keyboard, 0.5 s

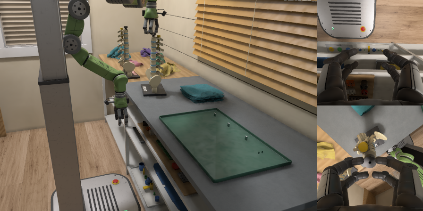R -41 223 1601, -1 100 -1, -31 -1 -95, 22, tips 19 -19 130, 18 18 130, -18 11 128, -18 -11 128. L -208 686 1404, 0 100 0, -35 0 94, 59, tips 18 38 146, 18 -38 147, -18 -38 146, -18 38 147. Base. Camera 1320, 1 39 92, 100 -2 0

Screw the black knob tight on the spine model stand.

R> d14 w10 e59 x15 thumb 0 -1 1 index 0 4 2 middle 0 3 1 ring 0 -3 2
